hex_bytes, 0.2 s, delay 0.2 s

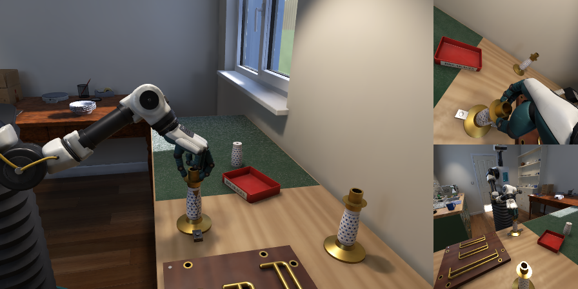R -55 361 706, 0 100 1, 100 0 -1, 31, tips 14 24 124, 24 70 125, 6 70 126, -10 42 59, -22 40 54. Base. Camera 526, 1 37 93, 100 -2 0

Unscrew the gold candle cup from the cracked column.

8058038037F77FFD5AAA680B7F580C80080080080080080080080080080980080C800800800
